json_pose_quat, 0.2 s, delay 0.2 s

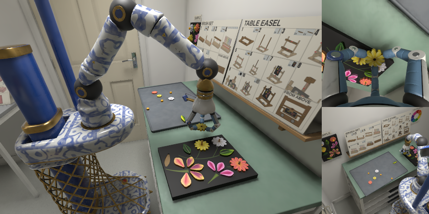R 510 -190 67, 1 0 -100, 100 6 1, 40, tips 0 -29 133, 25 13 132, -25 13 131. Base. Camera 260 -673 470, 14 86 -49, 98 -20 -6
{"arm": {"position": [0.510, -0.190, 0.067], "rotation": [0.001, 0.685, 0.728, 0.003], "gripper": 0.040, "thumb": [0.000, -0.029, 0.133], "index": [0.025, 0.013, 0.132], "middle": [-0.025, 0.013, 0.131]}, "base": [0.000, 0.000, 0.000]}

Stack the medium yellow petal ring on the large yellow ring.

{"arm": {"position": [0.490, -0.240, 0.062], "rotation": [0.001, 0.695, 0.719, 0.001], "gripper": 0.026, "thumb": [0.000, -0.018, 0.128], "index": [0.010, 0.006, 0.124], "middle": [-0.011, 0.006, 0.124]}}
